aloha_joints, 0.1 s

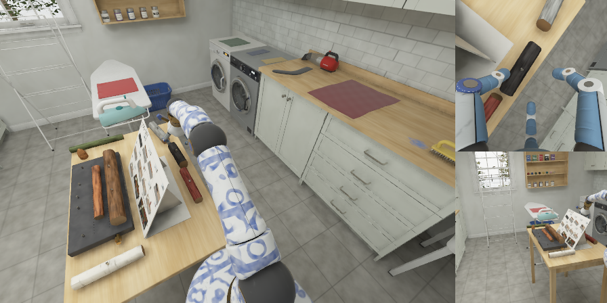R joints 4 59 4 50 -2 47 79, 788 -16 152, 41 2 -91, 16 -99 5, 80, tips 0 -48 146, 42 24 147, -41 24 146. Torso joints 568. Base. Head -28 44. Camera 13 113 776, 64 -34 -69, -47 -88 0
[0.063, 1.027, 0.071, 0.874, -0.033, 0.820, 1.377, 0.56, 0.000, -0.048, 0.146, 0.042, 0.024, 0.147, -0.041, 0.024, 0.146, 0.568, 0.000, 0.000, 0.000, -0.485, 0.765]

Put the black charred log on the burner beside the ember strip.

[0.061, 1.056, 0.056, 0.940, -0.007, 0.692, 1.446, 0.56, 0.000, -0.048, 0.146, 0.042, 0.024, 0.147, -0.042, 0.024, 0.146, 0.568, 0.000, 0.000, 0.000, -0.485, 0.765]
